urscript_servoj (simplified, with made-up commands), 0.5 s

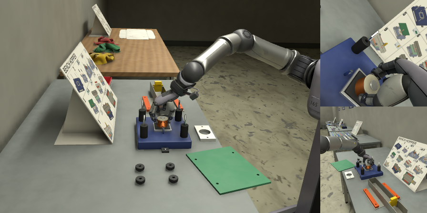R joints 118 25 43 68 -87 -51 65, 672 -179 60, 0 -1 -100, 93 -36 0, 30, tips 12 17 105, 19 59 105, 5 60 105, -9 32 49. Torso joints 634. Base. Camera 1088 725 522, -38 -84 -38, -92 40 4
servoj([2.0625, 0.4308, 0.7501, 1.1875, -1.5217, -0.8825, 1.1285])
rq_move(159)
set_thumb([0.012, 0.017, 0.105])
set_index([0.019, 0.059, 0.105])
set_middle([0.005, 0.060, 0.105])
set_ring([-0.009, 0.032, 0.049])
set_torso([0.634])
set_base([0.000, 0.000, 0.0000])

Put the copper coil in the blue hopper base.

servoj([2.0574, 0.4284, 0.7448, 1.1889, -1.5258, -0.8745, 1.1365])
rq_move(150)
set_thumb([0.012, 0.014, 0.105])
set_index([0.019, 0.062, 0.105])
set_middle([0.006, 0.062, 0.106])
set_ring([-0.008, 0.032, 0.049])
set_base([0.000, 0.000, -0.0001])
